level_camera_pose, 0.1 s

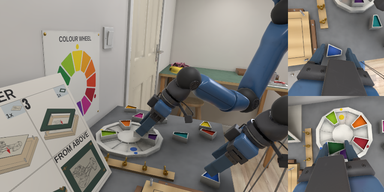R 20 311 634, -57 82 10, 17 0 99, 55. L 217 324 476, -49 82 30, 52 0 85, 70. Base. Camera 1182, 2 30 95, 100 -7 0
R505578408443582510517500599055 L554581369451582530552500585070 B500500500

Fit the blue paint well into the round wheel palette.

R499578408446582519533500595044
